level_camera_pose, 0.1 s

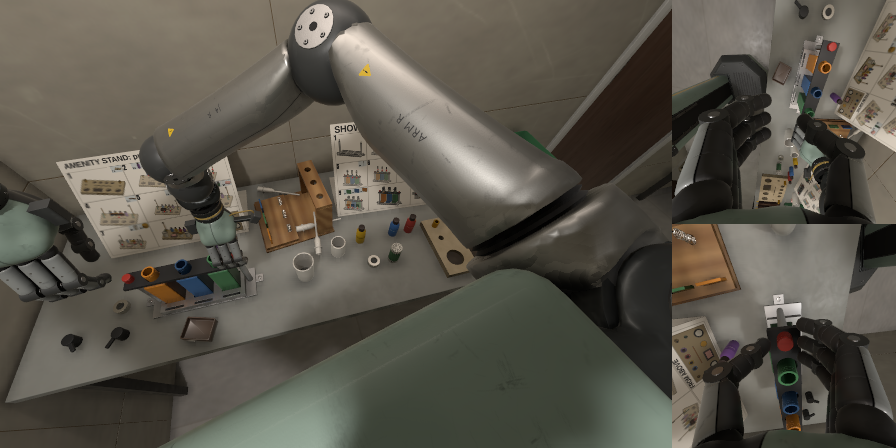R -249 577 317, 4 100 -7, 23 -8 -97, 30, tips 0 -25 145, 23 23 146, 0 23 147, -23 23 146. L -372 362 172, 0 100 0, -34 0 94, 30, tips 0 24 145, 23 -23 146, 0 -23 146, -23 -22 146. Base. Head -26 55. Camera 743, 0 82 57, 100 0 0
R438644329504600493523492403030t500500500i500500500m500500500r500500500 L407591293500600500466500594030t500500500i500500500m500500500r500500500 B500500500 E500500

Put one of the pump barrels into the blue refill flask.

R440639331506600494531493405028t500501500i500498500m500499500r500498500 L407590293500600500466500594030
